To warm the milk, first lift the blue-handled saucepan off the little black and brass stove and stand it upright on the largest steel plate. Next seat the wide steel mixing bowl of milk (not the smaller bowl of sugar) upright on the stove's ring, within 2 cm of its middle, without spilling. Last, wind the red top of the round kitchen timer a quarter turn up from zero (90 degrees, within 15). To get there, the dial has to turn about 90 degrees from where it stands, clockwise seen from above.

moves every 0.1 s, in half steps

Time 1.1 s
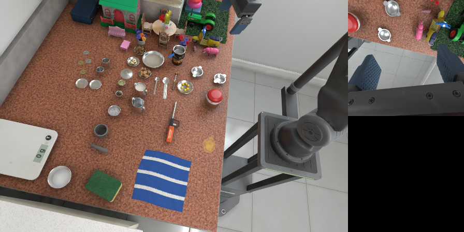C564 R563622400482598508472487595094

R500500500500500500478
R491510502497500505500
R477524503493500513500
R458544507489498522500
R436562511483496533500
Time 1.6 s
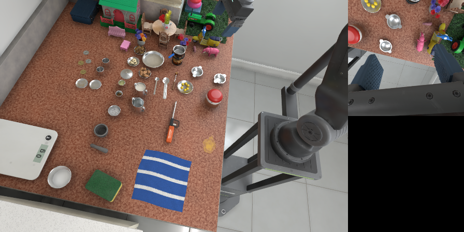C564 R556629401470595502473490596082

R425574515479496543500
R421578516478496545500
R419580516478496545500
R421578514478494546500
R432568512481494541500
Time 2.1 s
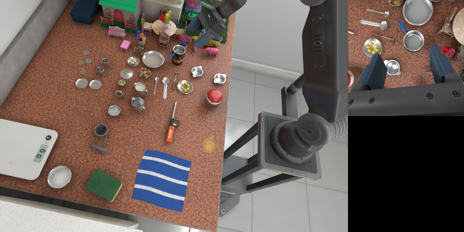C564 R535650405436574482471498596072

R447552511485496534500
R462536506489498522500
R479520504493498513500
R489510502498498508500
hold
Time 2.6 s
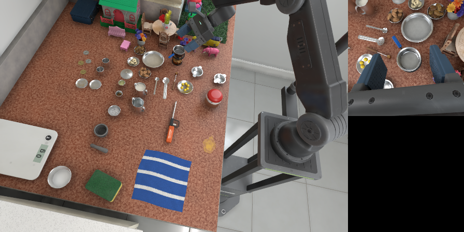C564 R528657406426562476468500595072

hold
R498502500
R492514498498504500500
R484526497498508500500
R481532494500510500500
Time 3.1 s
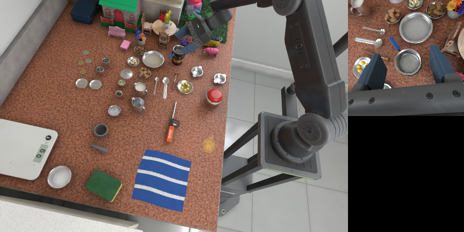C564 R526660406425562478472500596072

R483530494500510500460
R487524495500508500460
R490516498500504500460
R494510499500502500460
R498504500500502500460
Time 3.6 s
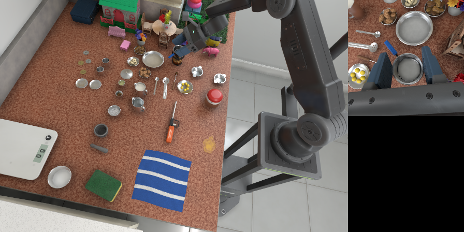C564 R523665405424562482477500597046

R500500498500500500460
R500500500500500500490
R500500500500500500490
R500500500500500500490
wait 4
R498482500500502500500
R494466501500504500500
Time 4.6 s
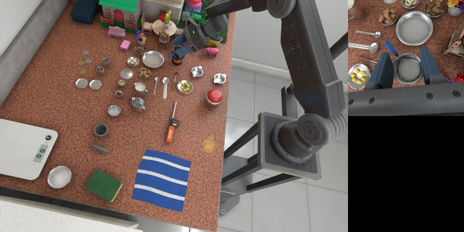C564 R523664405424562482478500598045

R483466503500512500500
R473480502500522500500
R465494503502528500500
R460504504500532500500
R458508504500534500500
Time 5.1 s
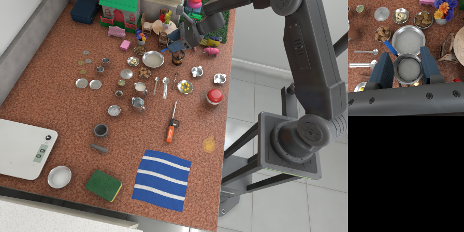C564 R515660406422562498498500600045

R458510505500536500500
R458510505500534500500
R458510504500534500500
R460510504500534500500
R463510502500534500500
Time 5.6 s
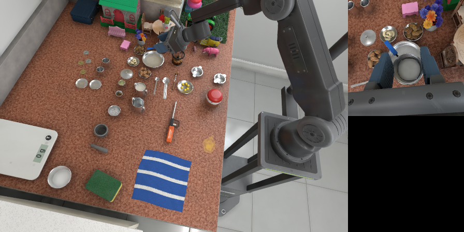C564 R504663407426562524530500595045

R467508501500528500500
R473508502500522500500
R483504503502514500500
R492502500500508500500
R496500499500504500500
